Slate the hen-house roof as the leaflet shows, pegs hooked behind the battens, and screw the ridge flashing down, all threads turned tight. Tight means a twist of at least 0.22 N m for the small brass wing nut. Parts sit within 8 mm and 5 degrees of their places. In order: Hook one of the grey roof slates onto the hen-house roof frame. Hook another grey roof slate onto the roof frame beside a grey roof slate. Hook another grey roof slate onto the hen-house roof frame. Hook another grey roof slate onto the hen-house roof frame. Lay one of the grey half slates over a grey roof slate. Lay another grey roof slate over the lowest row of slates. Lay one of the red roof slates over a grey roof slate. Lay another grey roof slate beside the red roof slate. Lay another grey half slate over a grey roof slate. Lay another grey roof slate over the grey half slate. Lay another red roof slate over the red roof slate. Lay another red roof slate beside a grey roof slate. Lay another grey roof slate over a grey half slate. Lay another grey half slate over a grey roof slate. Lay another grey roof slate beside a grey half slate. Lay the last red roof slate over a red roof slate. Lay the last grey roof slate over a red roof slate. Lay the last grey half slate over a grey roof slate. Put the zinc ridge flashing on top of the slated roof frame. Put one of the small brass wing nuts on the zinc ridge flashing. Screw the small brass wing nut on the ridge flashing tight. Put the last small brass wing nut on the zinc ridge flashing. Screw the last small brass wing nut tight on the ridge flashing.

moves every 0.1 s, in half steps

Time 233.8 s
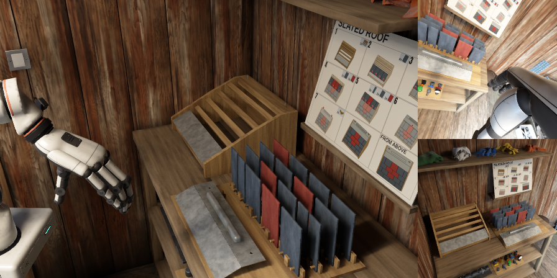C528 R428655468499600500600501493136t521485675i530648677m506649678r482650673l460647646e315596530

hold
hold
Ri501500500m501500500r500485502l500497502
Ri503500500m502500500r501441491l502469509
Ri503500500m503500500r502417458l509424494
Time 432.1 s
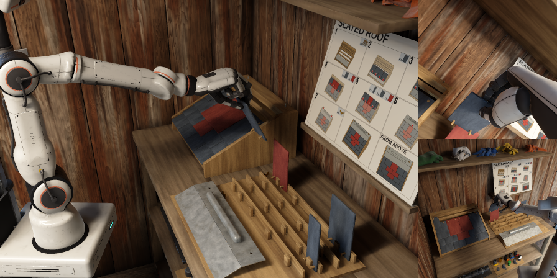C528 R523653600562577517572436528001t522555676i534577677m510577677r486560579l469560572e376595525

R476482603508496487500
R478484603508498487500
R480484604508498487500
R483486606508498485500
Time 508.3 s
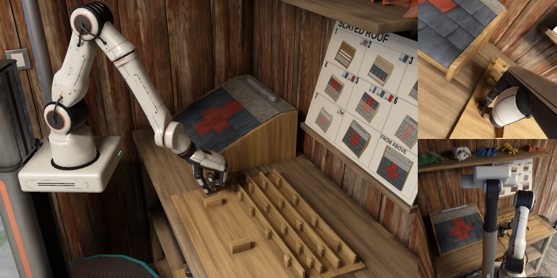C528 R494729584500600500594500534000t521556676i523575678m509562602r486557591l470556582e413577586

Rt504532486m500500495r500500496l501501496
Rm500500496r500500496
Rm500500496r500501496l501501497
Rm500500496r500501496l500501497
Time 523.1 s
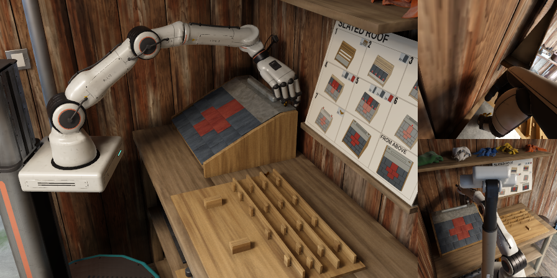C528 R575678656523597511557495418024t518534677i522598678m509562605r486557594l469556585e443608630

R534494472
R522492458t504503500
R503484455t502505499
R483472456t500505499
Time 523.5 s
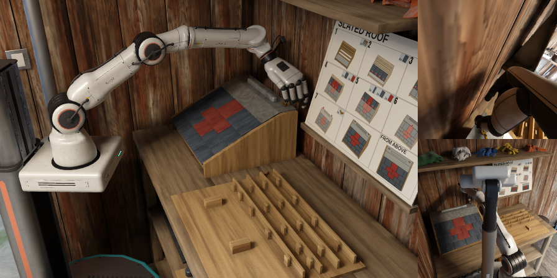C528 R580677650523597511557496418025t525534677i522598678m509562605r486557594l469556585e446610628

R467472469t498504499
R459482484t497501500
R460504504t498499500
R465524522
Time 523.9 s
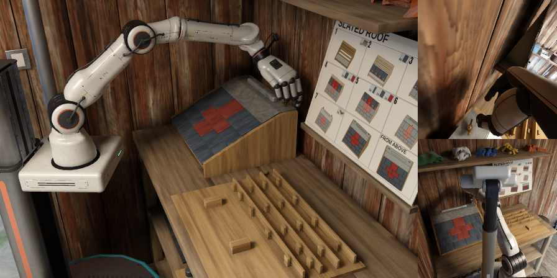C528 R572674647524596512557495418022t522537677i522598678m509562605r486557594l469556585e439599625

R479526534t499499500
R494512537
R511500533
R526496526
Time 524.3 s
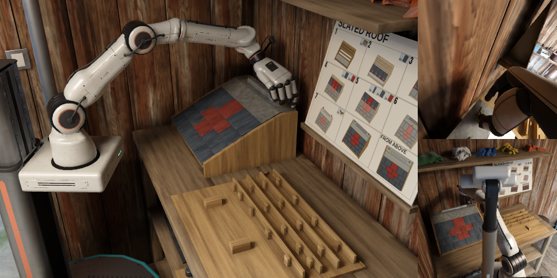C528 R571678654524596511557495418021t519538676i522598678m509562605r486557594l469556585e439602629

R536498512
R539498494t505499500
R534496472t505501500
R522492460t504503500
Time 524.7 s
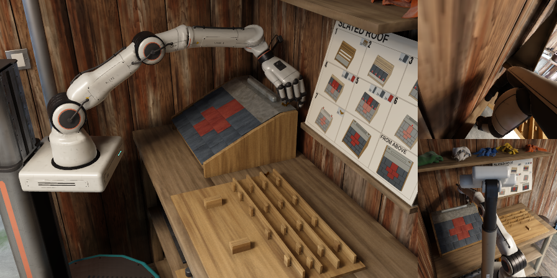C528 R579678654523597511557495418027t522532677i522598678m509562605r486557594l469556585e446612630

R503482455t502505500
R485472456
R468472467t498504499
R459482482t497501500
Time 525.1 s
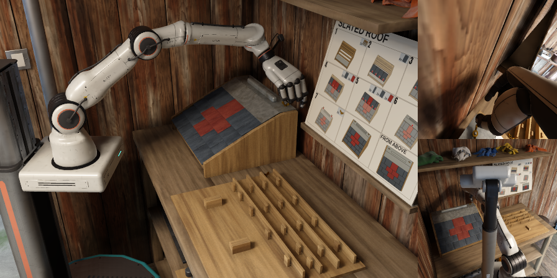C528 R577674646524596512557496418022t524537677i522598678m509562605r486557594l469556585e442604626

R467492495t498499500
R484498499
Rt499499500
hold
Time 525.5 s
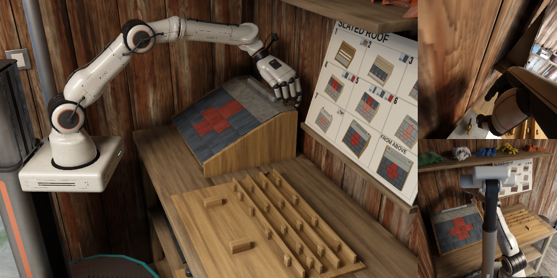C528 R573673646524596511557495418022t522536677i522598678m509562605r486557594l469556585e439599625

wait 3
R497496496
hold
R497496496
hold
hold
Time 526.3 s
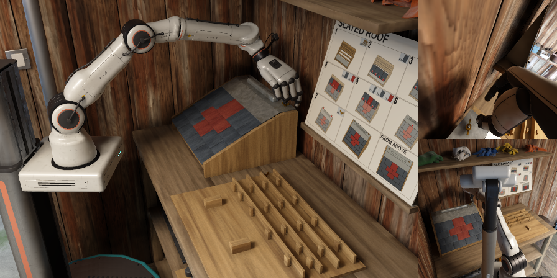C528 R573673646524596511557495418022t521536677i522598678m509562605r486557594l469556585e439599625

R484514513
R472528527
R480522538
R500506538
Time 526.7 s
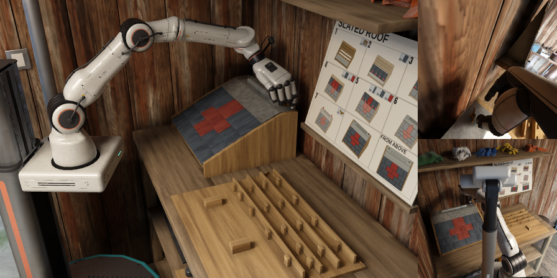C528 R569677651524596511557495418023t521536677i522598678m509562605r486557594l469556585e437599627

R519498531
R532498521
R537498504t503498500
R538498486t505500500
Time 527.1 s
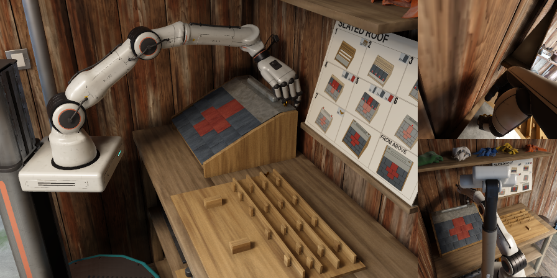C528 R575678656523597511557495418025t518533677i522598678m509562605r486557594l469556585e443608630

R529494467
R515490455t504505500
R495478454
R477472459t500506499
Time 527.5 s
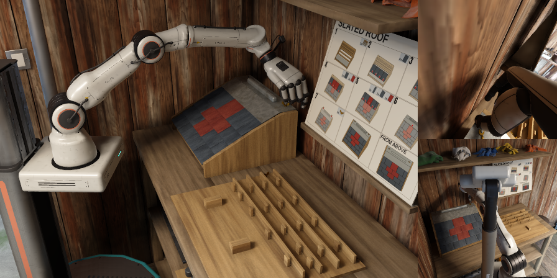C528 R579676649524597511557496418023t525535677i522598678m509562605r486557594l469556585e445608627

R463476473t498503499
R458490491t498500500
R461512510t498498500
R470526525t498498500
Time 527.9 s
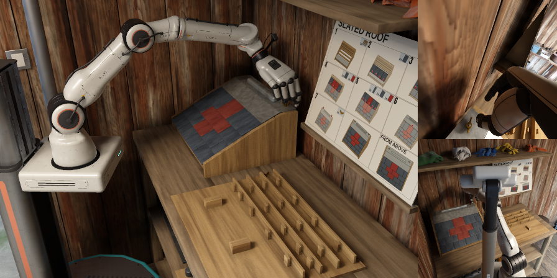C528 R572674646524596512557495418021t523537676i522598678m509562605r486557594l469556585e438598625

R484522537
R500506538
R519498529
R531498519
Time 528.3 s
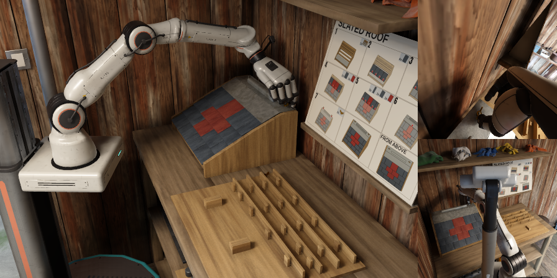C528 R571677654524596511557495418021t519537676i522598678m509562605r486557594l469556585e440603629

R539498504t503498501
R539498488t505499501
R529494467t505502500
R515490455t504505500
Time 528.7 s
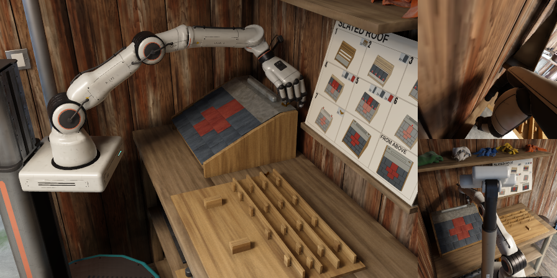C528 R579678653523597511557495418027t522531677i522598678m509562605r486557594l469556585e446611630

R495478454
R477472459t499506499
R463476473t497503499
R458490491t498500499
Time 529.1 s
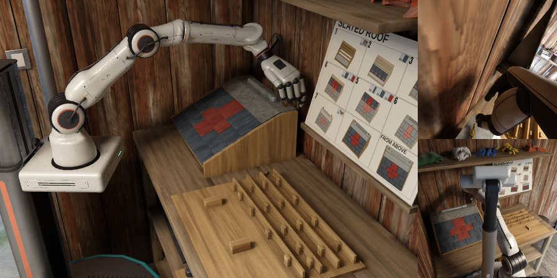C528 R575673646524596512557496418021t523538677i522598678m509562605r486557594l469556585e441602625

R461512512t498498500
R470526527
R483522535
R500506536
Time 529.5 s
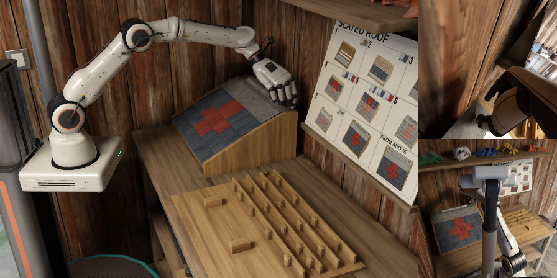C528 R569678651524596511557495418023t521536677i522598678m509562605r486557594l469556585e437599627

R519498529
R532498521
R539500504t503498501
R539498488t505499501
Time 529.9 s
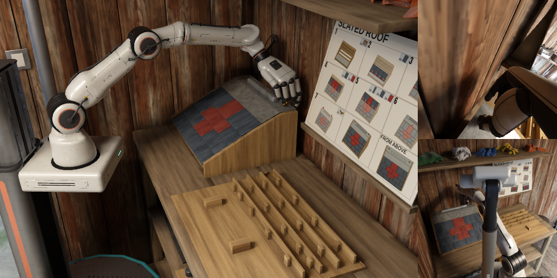C528 R575678656523597511557495418025t518533677i522598678m509562605r486557594l469556585e443608630

R529494467t505502500
R515488455t504505499
R495480454
R477472459t499506499
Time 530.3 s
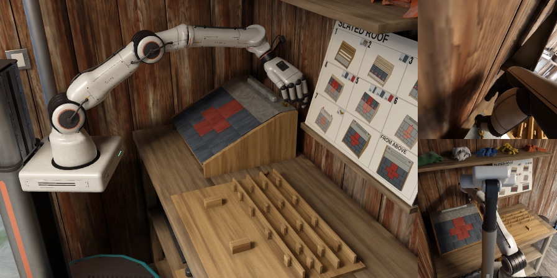C528 R579676649524597511557496418024t525535677i522598678m509562605r486557594l469556585e445608627

R463476473
R458490491t498500500
R461512512t498499500
R470526527t498498500
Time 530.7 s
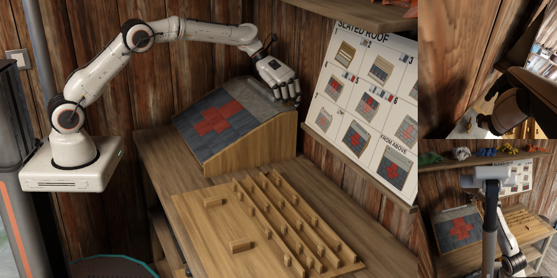C528 R571674647524596512557495418022t522537676i522598678m509562605r486557594l469556585e438598625

R486522537
R500506536
R517498530
R532498521
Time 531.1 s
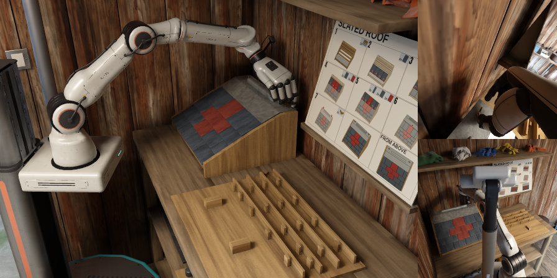C528 R571677654524596511557495418021t519537676i522598678m509562605r486557594l469556585e440603629

R539500506t503498501
R539498488t505499501
R529494467t505502500
R515488455t504504500
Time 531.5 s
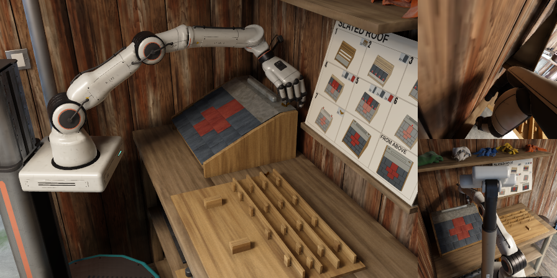C528 R579678654523597511557495418027t522531677i522598678m509562605r486557594l469556585e446611630

R494480452t502506499
R477474457
R463476473t497504499
R458488493t497500500
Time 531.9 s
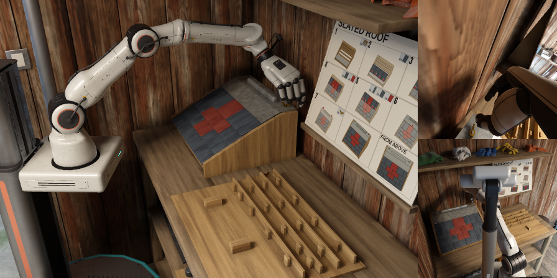C528 R575673646524596512557496418021t524537676i522598678m509562605r486557594l469556585e441602625

R461512512
R472526525
R485522533
R497508533
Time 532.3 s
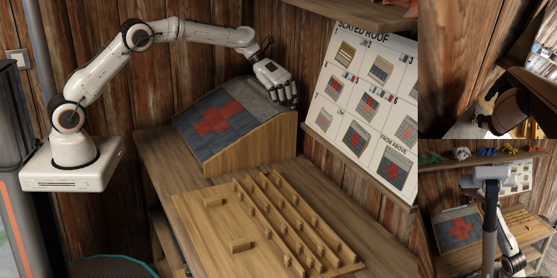C528 R569678651524596511557495418022t522537677i522598678m509562605r486557594l469556585e438599627

R510498527t500499500
R522498521
R529498514
R531498503t504496501
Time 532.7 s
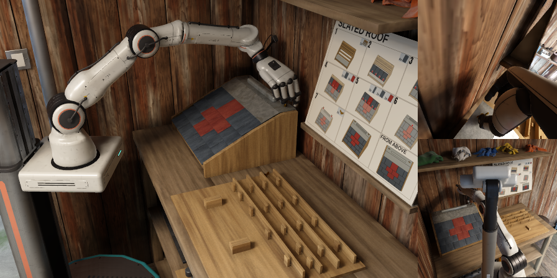C528 R574677655523597511557495418022t517536676i522598678m509562605r486557594l469556585e442606630

R530498487t505498501
R524496476t506502500
R516482483t507506500
R506466497t505509499
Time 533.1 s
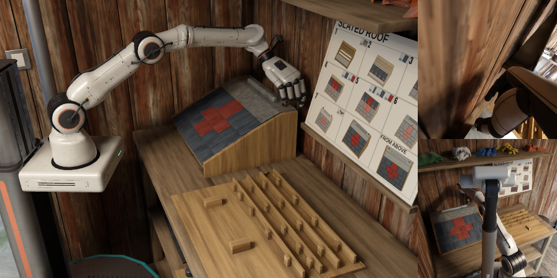C528 R579676654523597511558496418029t523530677i522598678m509562606r486557594l469556585e445611630

R500472500t502509499
Rt498502499
hold
Rt497498500
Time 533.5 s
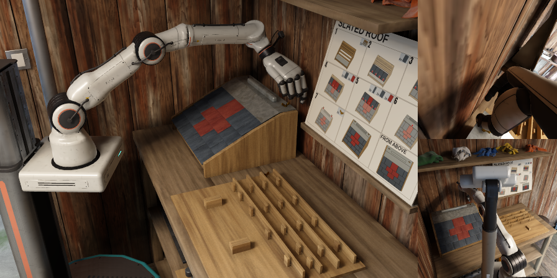C528 R579673654524596511557495418022t523537676i522598678m509562605r486557594l469556585e446611630

R492496499498500500500t499501500i500498500
R466498514490492500500t499507500i500492500
R442500528480480499500t499511500i500489500
R451496524475458496500t499510500i500489500
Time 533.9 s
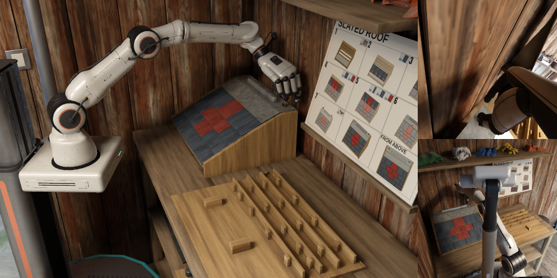C528 R573674657523597505563489423013t521542676i522591678m509562606r486557594l469556585e440604631

R479496507477438498500t501506499i501493498m500500499r500500499l501500499
R495498495482428499500t500498500i500499500m499500500r499500500l501500500
R499498494484426499500t500499500i500501500
R498498498486428498500t501512497i502488497m500500498r500500498l500500498
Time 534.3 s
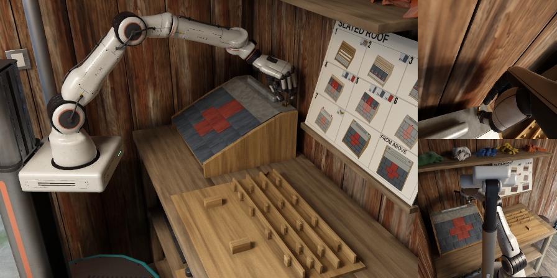C528 R570674658523597501592479467007t521546676i522585678m508562605r485557594l470556585e431592624

R498496498488436498500t503527491i504474490m500499495r500500496l500500496
R499494496489448498500t500498501i499503501m500500501r500500501l500499500
R501494496492458499500t500497501i499504502m500500497r500501497l501500498
R501496496494466499500t499491503i498510503m500500503r500500503l501500502
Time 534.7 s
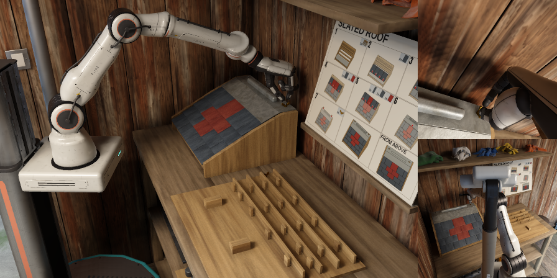C528 R570674659522597501597478509000t522553675i523579676m509562604r486557592l470555583e430588618

R499496494496470499500t499496502i499505502r500500502
R499496496496470499500
R499496496496472499500l500500501
R500496498496470499500
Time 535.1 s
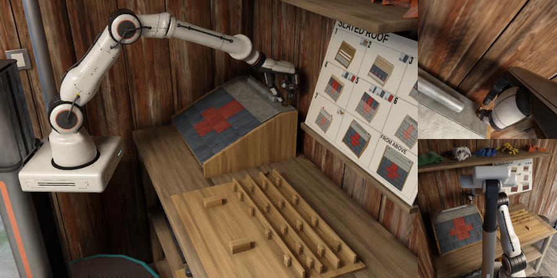C528 R570674658523597501592478531003t521548677i522584678m509562606r486557594l470555584e431588615

R499496496496470499500
R501496496494468499500
R502496498494466499500
R500496498494462499500
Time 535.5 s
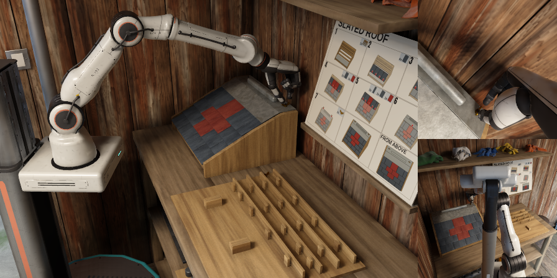C528 R570674658523597501582480554003t521548677i522584678m509562606r486557594l470555585e433590613

R500496498492452499500
R500496498490446500500
R500496498488446498500
R498496498484460490500
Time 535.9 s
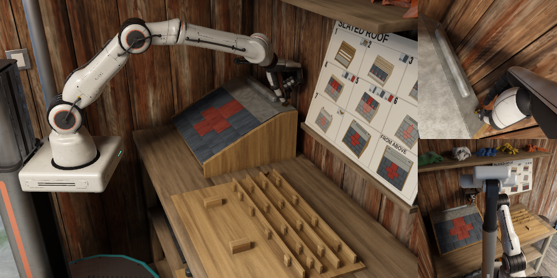C528 R570674658524597500556486582003t521548677i522584678m509562606r486557594l470555585e440596610

R494498499483478481500
R492498501487490482500
hold
hold
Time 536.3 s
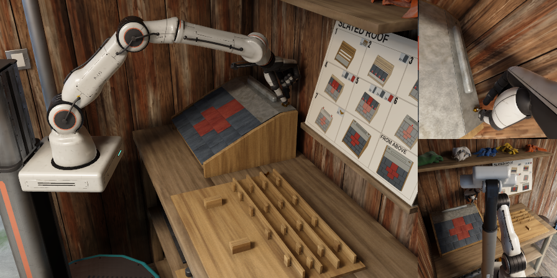C528 R570674658535594494545489588003t521548677i522584678m509562606r486557594l470555585e438594611

hold
R496504499
R494512501
R496516501
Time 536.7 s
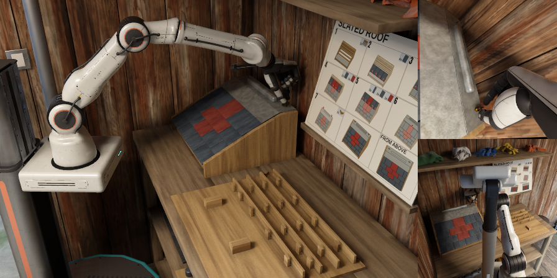C528 R570675658534594494545489588003t521548677i522584678m509562606r486557594l470555585e438594611

R498514498
R497510496500504500500
R498504498502508502500
R500498500505520507500
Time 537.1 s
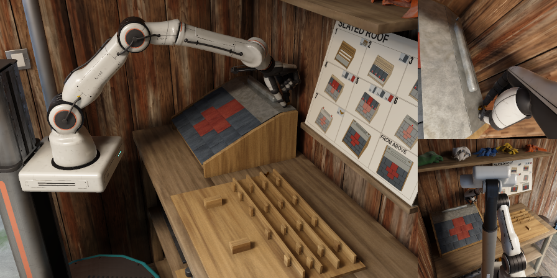C528 R570678658533594494548488587003t521548677i522584678m509562606r486557594l470555585e438594611

R502498498508530511500
R502496498508530509500
R502496498508530509500
R502496498508530509500t501500499
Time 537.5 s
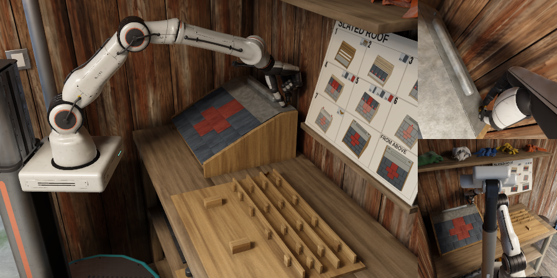C528 R570678659524597493568488573004t520548677i522584678m509562606r486557594l470555585e438594613

R501498496509530509500t502501499
R501498496509530509500
R501498496509530509500i500501499
R501498496510530511500t503503499
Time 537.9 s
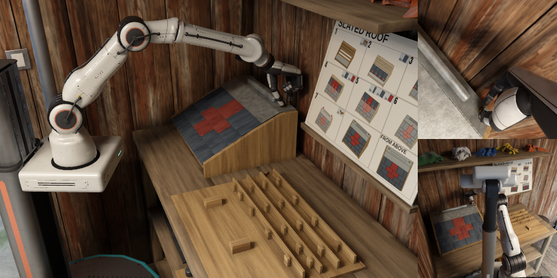C528 R570678658516599496583489555005t520547677i523584678m509562606r486557594l470555585e437594614

R501498496510530511500t503503500
R501498496510530511500
R499498494510532511500t502509498i500494499m500500497r500500498l500500498
R499500496505532507500t503517495i501487496m500499495r500500496l501500496
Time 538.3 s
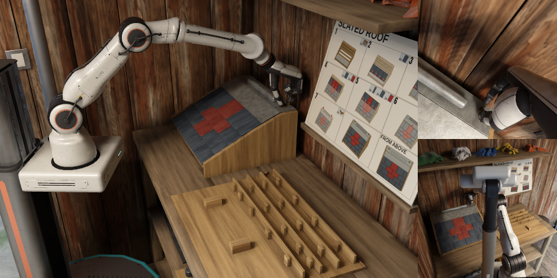C528 R571678658507600502594493533005t519547677i523584677m509562605r486557594l470555584e438595615

R500500498499532506500t503519494i502484495r500500496l501501496
R498502498497532507500t504514496i502488496m500500495r500500496l501501496
R498502498499532504500t505507498i502491497m500500495r500500496l501501496
R495502497499532504500t503499501i501494498r500501496
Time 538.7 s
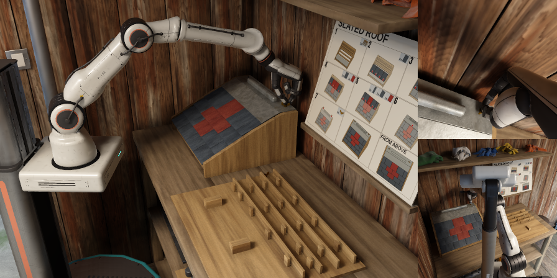C528 R571678658504600501599496510000t519561673i524580677m509562598r486557588l470557579e439597619

R493504497498532502500t503497502i500496499m500500496r500501496l500501497
R493504497498532500500t503496502i499497499m500500496r500501496l500501497
R493504497498532500500t504494502i499498500m500500496r500501496l500501497
R493504497498532502500t504492502i499500500m500501497r499502498l500501498
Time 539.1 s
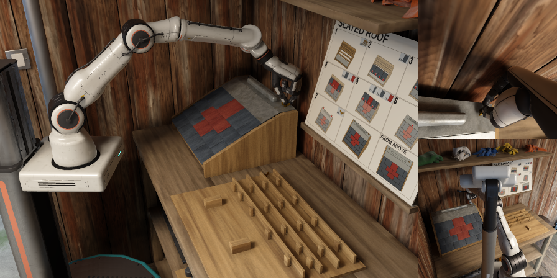C528 R572678658504600500599496486000t517561673i524580677m509562594r486558583l470558575e439599622

R493504495498532502500t504492503m500501500r499502500l500500501
R493504497498532502500m500500503r500501503l501499503
R491506497500532502500i499501501m500500505r500499504l501499504
R492508501500520502500t503494502m500500505r500499504l501499504
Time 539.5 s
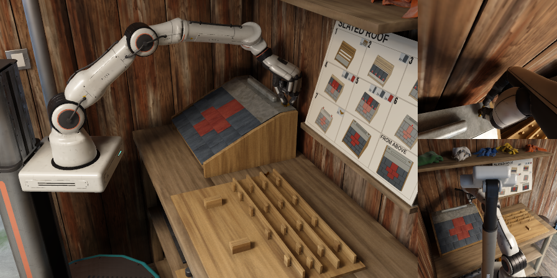C528 R572677657504600500593496463000t518557674i523582678m509562595r486559585l470557577e441603626

Rm500500504r500499504l501499503
Rm500500504r500499503l500499503
Rr500499503
R492506503500496502500t503494502i500500499m500500502l500500502
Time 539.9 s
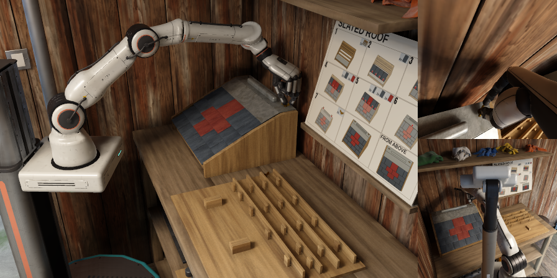C528 R572677657504600499592496460000t518557674i523583678m509562601r486558589l469556581e441604627

R492504503500484502500m500500502
R492498501500472502500r500500501l501500501
R492486499500476500500
R492476501500484500500i500499500r500500501
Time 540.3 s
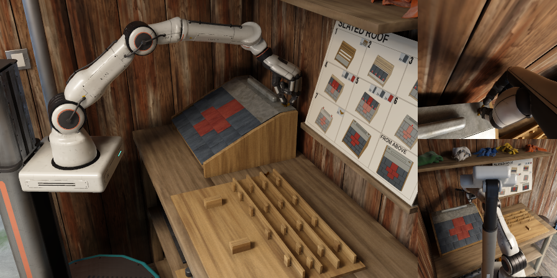C528 R571676657503600499596497474000t520555675i523583677m509562603r486557591l470556582e440600624

R494478501502482500500t501495501i500500501l500500501
R499488496502476500500t501496501i500502501m499500503r500500503l500500502
R499498492500470500500
R497498494500468500500m500500502
